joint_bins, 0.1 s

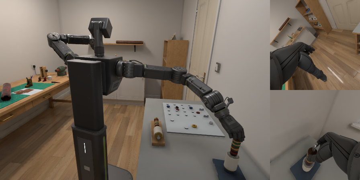R joints 82 66 108 77 -62 -41 0, -86 -821 207, 22 -38 -90, -86 -51 0, 16, tips 14 17 105, 13 56 106, 6 37 57, -8 35 51, -18 34 46. L joints -9 121 31 124 98 -63 52, 443 264 433, 0 0 -100, -100 0 0, 81, tips 13 10 103, 18 -89 104, 3 -89 105, -11 -90 102, -24 -88 86. Torso joints 779. Base. Camera -818 -607 626, 88 35 -31, 38 -93 2

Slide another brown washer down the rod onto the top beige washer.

129 125 127 139 136 123 118 54 129 127 128 128 130 128 128 128 128 128 128 128 128 128 128 128 128 128 128 128 128 128 255 128 128 128 128 128 128 128 128 128 128 128 128 128 128 128 128 128 128 128
